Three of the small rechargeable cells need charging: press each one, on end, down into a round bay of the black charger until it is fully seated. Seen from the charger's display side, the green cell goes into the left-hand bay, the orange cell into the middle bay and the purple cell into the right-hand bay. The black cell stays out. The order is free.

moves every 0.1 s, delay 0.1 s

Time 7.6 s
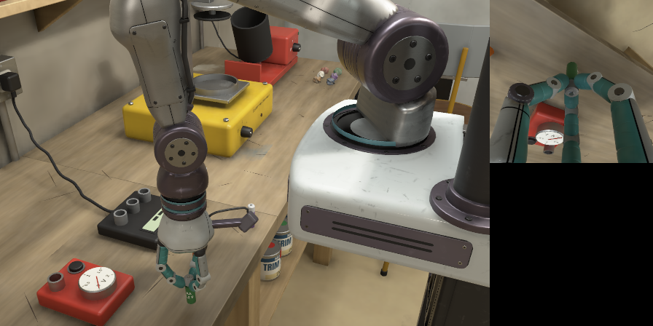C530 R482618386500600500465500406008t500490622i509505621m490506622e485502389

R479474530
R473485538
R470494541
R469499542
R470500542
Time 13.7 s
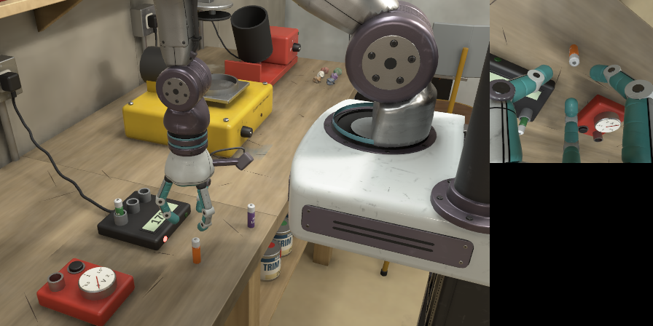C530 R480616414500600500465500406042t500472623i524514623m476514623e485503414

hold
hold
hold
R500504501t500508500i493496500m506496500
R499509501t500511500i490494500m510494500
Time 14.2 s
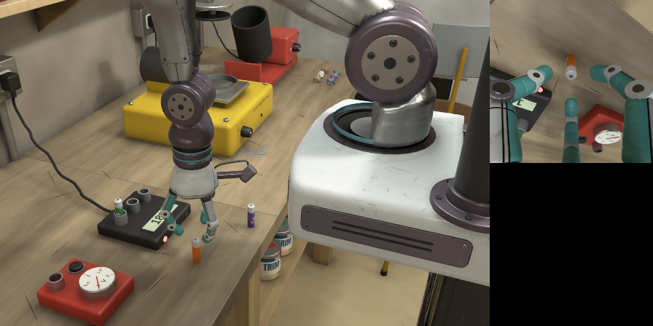C530 R481621414500600500465500406042t500472623i524514623m476514623e483506415

R499512500t500512500i490494500
R499514500t500512500i490494500m510494500
R500513501t500501499i498499499m502499499
R501510501t500506497i491495496m509495496
R501506501t500503500i496498500m504498500
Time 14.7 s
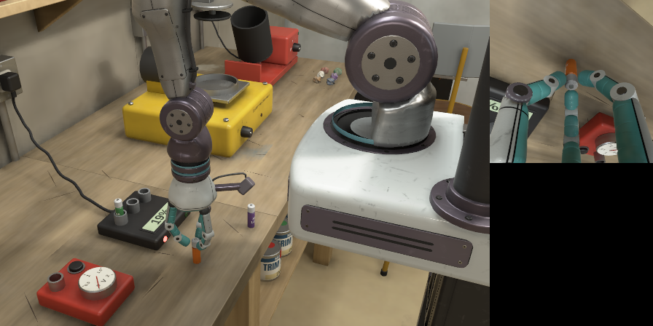C530 R480627414500600500465500406015t500487623i512507623m487507623e480513415

Rt500502501i498499501m502499501
R501501500t500500499i498499499m501499499
Rt500506495i490494492m510494493
Rt500512492i483490487m516491488
Ri484491489
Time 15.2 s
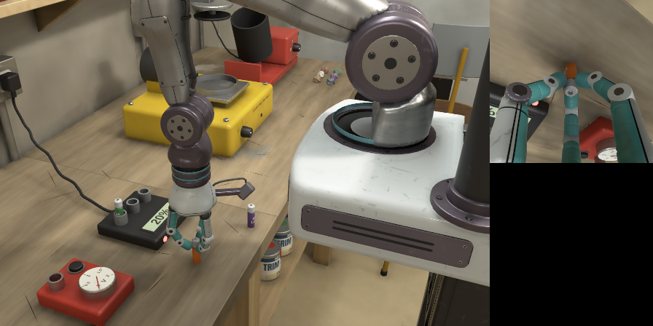C530 R480629414500600500465500406010t500488622i509505622m490506622e479515415

Rt500512494i486492491m514492491
hold
hold
R501490501
R501478502
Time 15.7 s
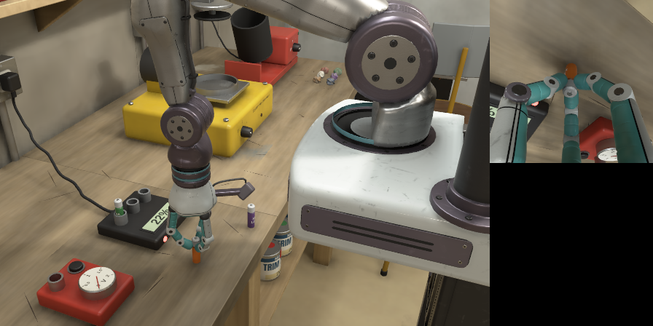C530 R480629414500600500465500406008t500488621i508505621m491505621e479515415

R498465504
R492458508
R481464518
R470476528
R463488535
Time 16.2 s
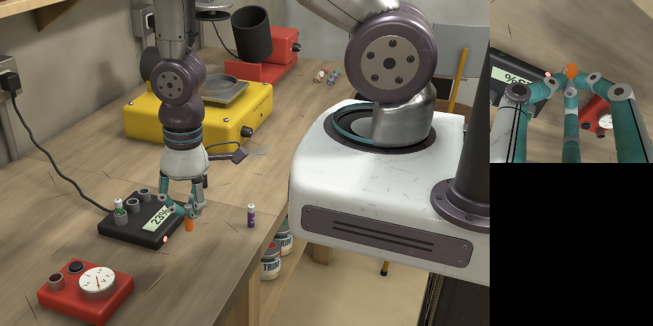C530 R476612417500600500465500406008t500488621i508505621m491505621e487499416

R461496537
R461500537
R463502535
R468506530
R475510524
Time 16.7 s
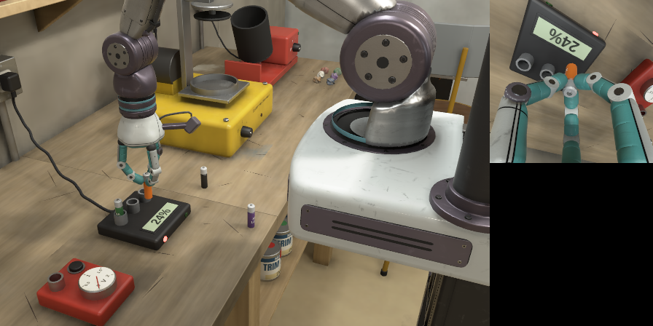C530 R453610436501600500465500406008t500488621i508505621m491505621e485508426

R484512515
R492513508i487491491m513491492
R498508503i487491491m513491492
Ri487491491m513491492
Rt500512493i487491491m513491491
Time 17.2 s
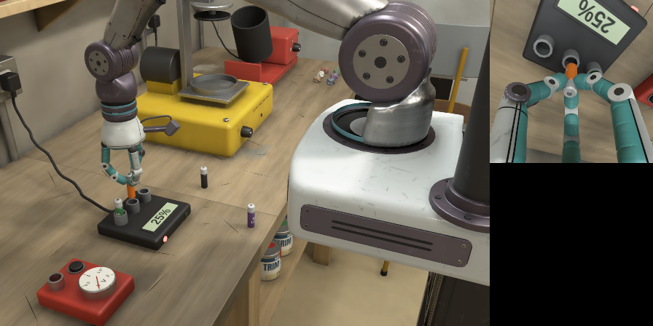C530 R447615442501600500465500406008t500488621i508505621m491505621e483516428

Ri487491491m513491491
R501500501i487490491m513491491
R501501501i487490491m513491491
R501503501i487490491m513491491
R502503501i487490491m513491491
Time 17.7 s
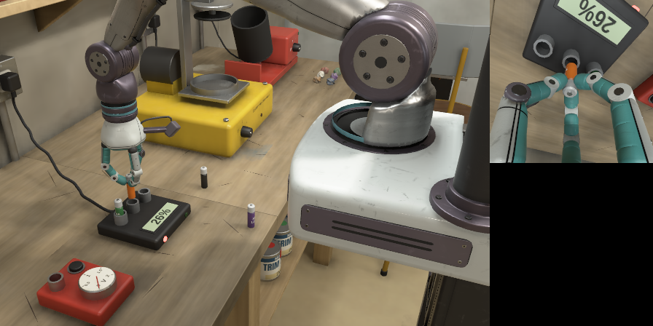C530 R447616442500600500465500406008t500488621i509505621m491505621e483516428

R502503501i487490491m512491491
R502504501i487490491m512490491
R501505501i487490491m512490491
R501505500i487490491m512490491
R501505500i487490491m512490491
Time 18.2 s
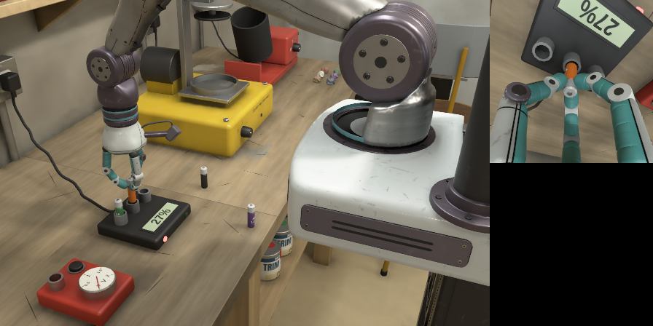C530 R447618442500600500465500406008t500488621i509505621m491505621e482518429

R501505500i487490491m512490491
R502505501i487490491m512490491
R502505500i487490491m512490491
R501504500i488490491m512490491
R501504500i488490491m512490491
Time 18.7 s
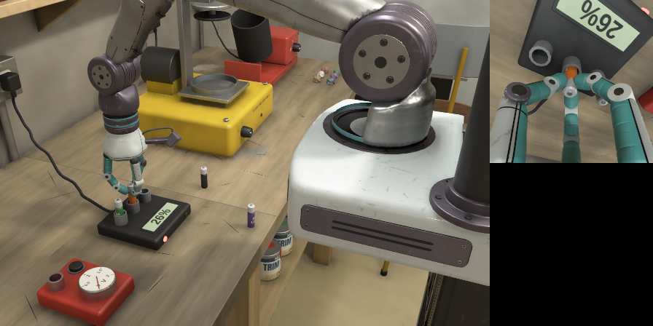C530 R447621442500600500465500406008t500488621i509505621m491505621e481520429

R502505501i488490491m512490491
R502504501i488489491m512490491
R501503500i488489491m512490491
R501503500i488489491m512490491
R501499501i488489491m512490491
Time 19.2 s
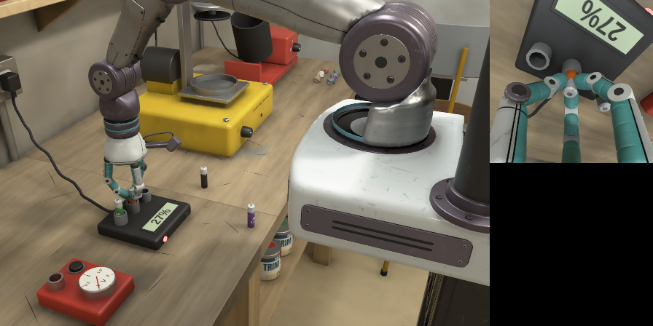C530 R447623442500600500465500406008t500489621i509505621m491505621e481522429

Ri488489491m512490492
Ri488489491m512490492
Ri488489491m512490491
Ri488489491m512489491
Ri488489491m512489491
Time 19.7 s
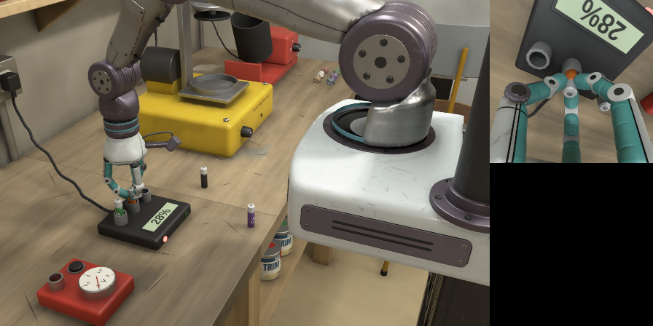C530 R447623442500600500465500406008t500489621i509505621m491505621e481522429

Rt500509496i491492494m509492494
Rt500503499i497498499m503498499
R502499500t500499500i501501500m499501500
R502498500t500497500i503502500m497502500
R501496501t500495500i506503500m495503500
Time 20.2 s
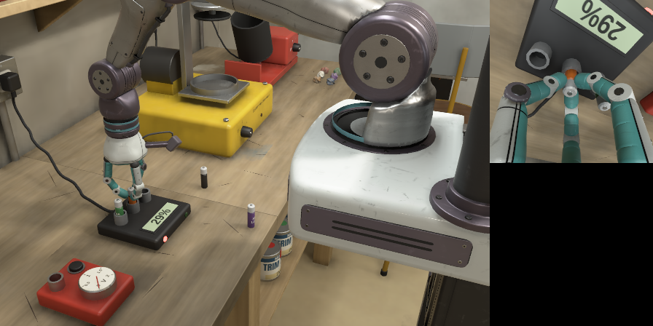C530 R447622442500600500465500406011t500487622i510506622m490506622e481521429

R501488501t500485501i514508501m486508501
R504479500t500487501m488507501
R515473499t500491501m491505501
R528473499
R541481498i502501501m498501501
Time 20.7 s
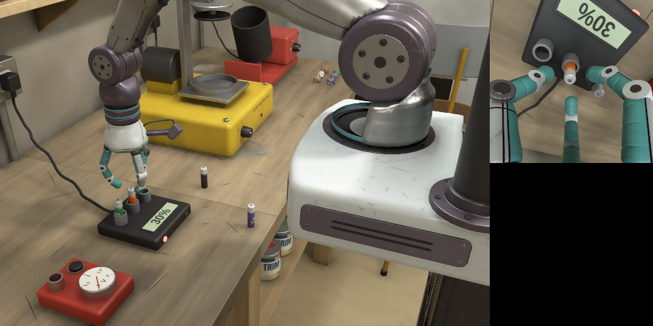C530 R449615442500600500465500406039t500473623i523513622m478513622e484514428

R551490497
R555497497
R556499497
R556500496
R556501496
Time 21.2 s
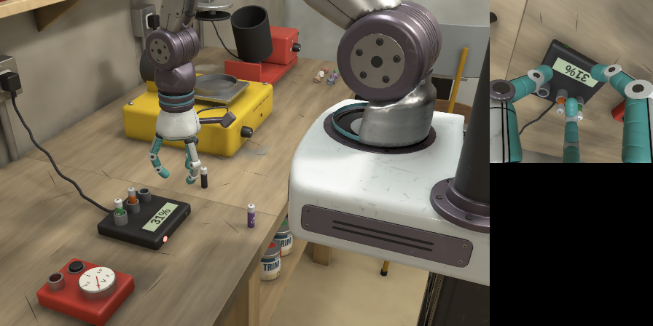C530 R474610441499600500465500406043t500472623i525514623m476514623e494500431

R555504496
R550509497
R539517498
R526522498
R514522499
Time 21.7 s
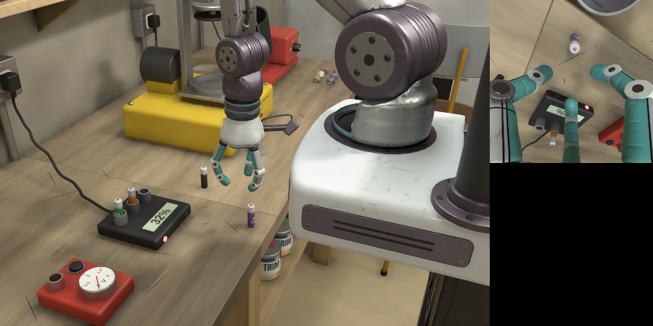C530 R500614440500600500465500406043t500472623i525514623m476514623e501500441

R506517500
R502509500
hold
hold
R501500500t500501500i498499500m501499500
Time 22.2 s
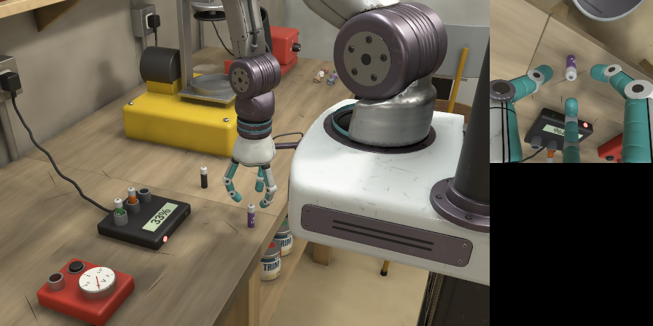C530 R504621440500600500465500406043t500472623i525514623m476514623e499507446

R499504500t500512500i489494500m511494500
R498509500
R498512500t500512500i489493500m511494500
R499513501t500503500i497498499m503498499
R500512501t500507497i491495495m509495495
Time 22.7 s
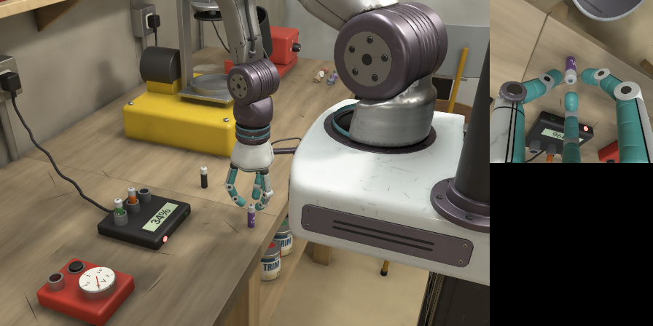C530 R503624440500600500465500406021t500484623i515509624m485509624e497511447

R500510500t500502500i498499499m503499499
R501507500t500506497i491495496m508495496
R501504500t500510495i486492493m513493493
Rt500514492i482490489m517490489
Rt500513493
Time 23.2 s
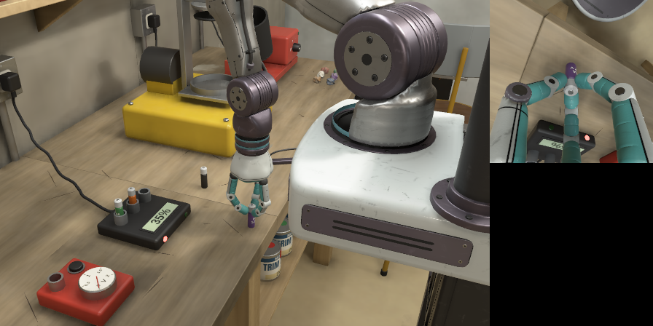C530 R503629440500600500465500406008t500488622i509505621m491505621e496516448

Ri485491490m515491490
hold
hold
R500491500
R500479501
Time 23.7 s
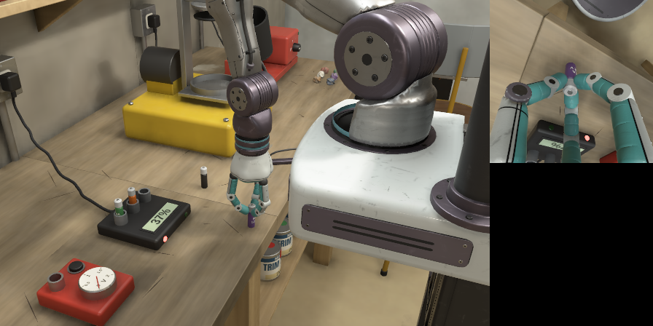C530 R503629440500600500465500406008t500488622i508505621m491505621e496516448

R497466502
R491459503
R477465506
R462475510
R452487513
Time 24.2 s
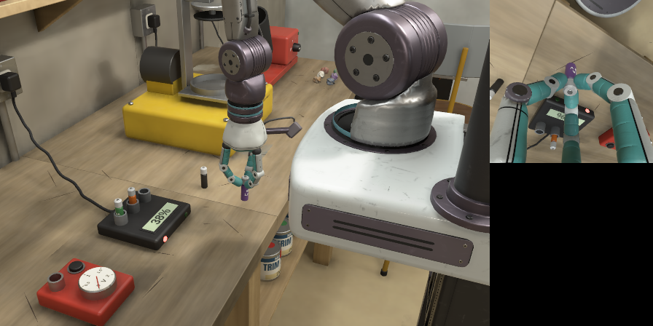C530 R496611441500600500465500406008t500488622i508505621m491505621e500497438

R449495514
R448499514
R449500514i485490490m514491491
R450501513i485490490m514491491
R452502513i485490490m514490491
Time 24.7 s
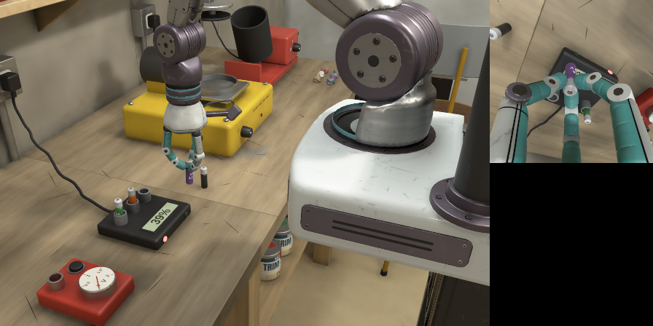C530 R471609447501600500465500406008t500488622i508505621m491505621e494501434

R459505511i485490490m514490491
R468510509i486490490m514490491
R480513506i485490489m514490490
R491513504i486490489m514490490
R498508502i486490490m514490490
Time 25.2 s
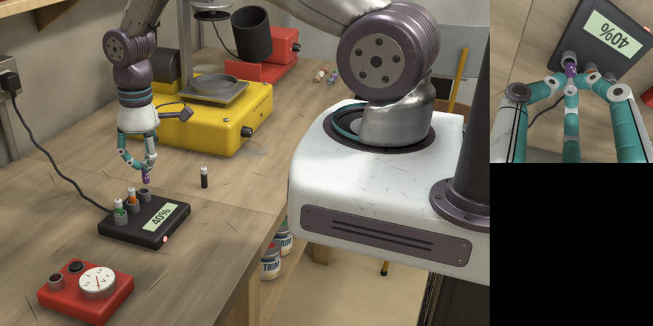C530 R451613451501600500465500406008t500488622i508505621m491505621e486514434

Ri486490490m514490490
Rt500511494i488491492m511491492
Rt500509495i491493494m508493494
Ri491493494m508493494
R501502500t500509496i491492494m508492494
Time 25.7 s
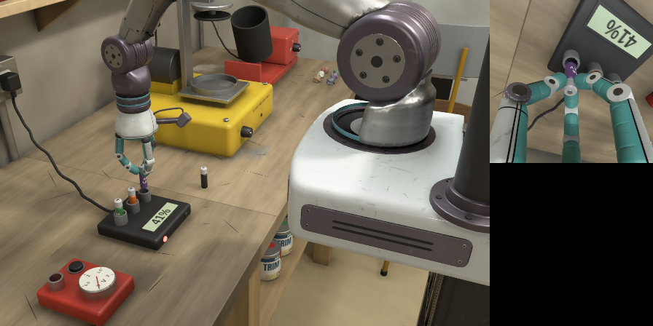C530 R450615451500600500465500406008t500488622i509505621m491505621e485516434

R501504499i491492494m508492495
R501505499i491492494m508492495
R501505500i491492493m508492494
R501505500i491492494m509492494
R501504500t500509495i491492494m508492494
